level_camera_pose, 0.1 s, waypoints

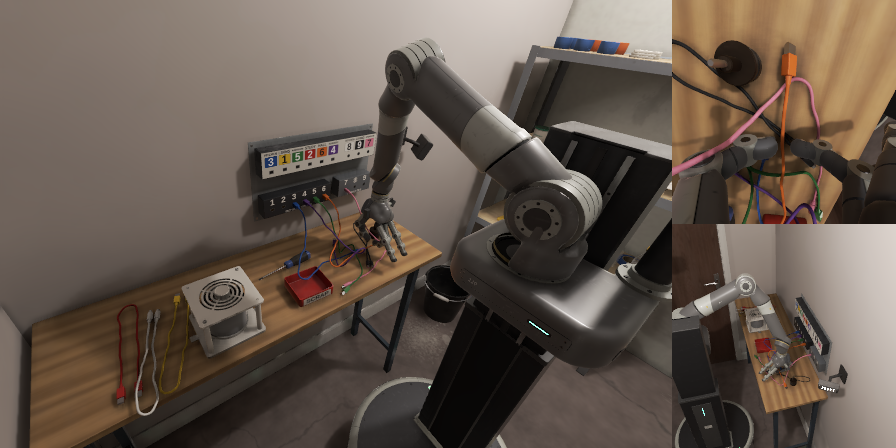R 180 698 954, -4 100 -7, 69 -2 -72, 14, tips 0 -20 158, 30 125 157, 0 18 160, -30 125 157. Base. Camera 1562, 4 55 84, 100 -7 0
R545674488496600493569498428014t500500500i500500500m500500500r500500500 B500500500

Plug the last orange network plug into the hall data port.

R545680488496600494569498428015i500500499 B501500500
